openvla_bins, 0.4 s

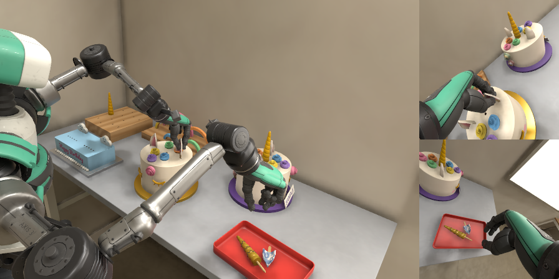R 111 147 738, -6 89 46, 92 -13 38, 16, tips 15 31 125, 24 62 125, 6 62 126, -10 40 66, -21 39 60. L -95 19 1064, -1 86 52, -69 37 -62, 0, tips 16 -38 124, 25 -51 126, 6 -52 125, -10 -42 58, -22 -42 52. Base. Camera 1553, 6 -89 -46

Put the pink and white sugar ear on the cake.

128 128 128 128 128 128 43 128 128 128 128 128 128 128 128 128 128 128 128 128 128 128 128 132 132 128 128 128 0 128 128 128 128 128 128 128 128 128 128 128 128 128 128 128 128 128 128
